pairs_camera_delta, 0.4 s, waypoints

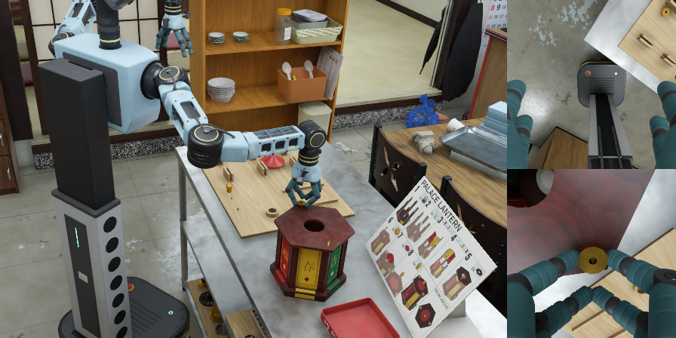R 150 92 1639, -5 85 52, -94 -21 25, 20, tips 19 -17 130, 19 19 131, -19 6 127, -19 -5 127. L -299 -452 2052, -5 86 51, 82 33 -47, 112, tips 19 66 131, 19 -66 131, -19 -66 131, -19 66 131. Base. Camera 1126, 5 -86 -52

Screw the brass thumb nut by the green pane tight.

R: position x=+12 y=+8 z=-13 rotation rx=-3.4 ry=+53.0 rz=+31.8 grip=-15 thumb thumb_x=+0 thumb_y=+11 thumb_z=-4 index index_x=+0 index_y=-19 index_z=-8 middle middle_x=+0 middle_y=-6 middle_z=-3 ring ring_x=+0 ring_y=+6 ring_z=-3 | L: position x=+0 y=+0 z=+0 | base forward=+0 left=+0 turn_left=+0.0
